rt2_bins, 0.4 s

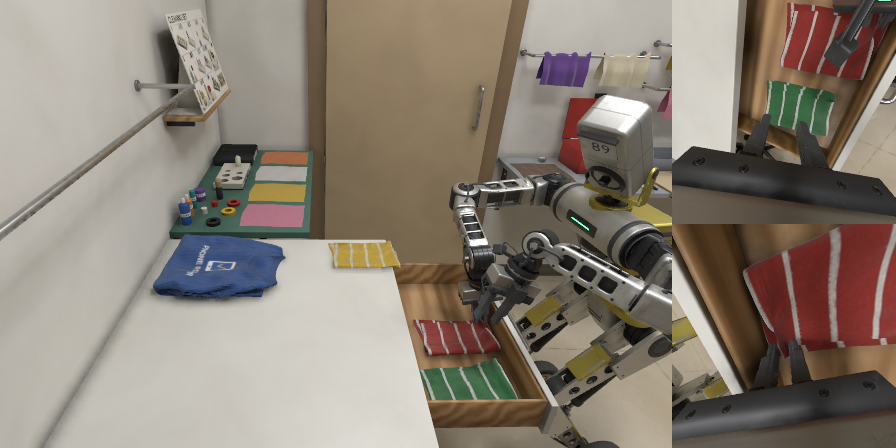R 382 47 705, -16 2 -99, 98 -13 -16, 15. L 476 219 868, 37 -5 -93, -92 12 -37, 37. Base. Camera 960 928 1526, -15 -87 -48, -99 16 2

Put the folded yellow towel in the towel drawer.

0 135 126 163 126 119 128 201 128 128 128 128 128 128 170 128 128 128
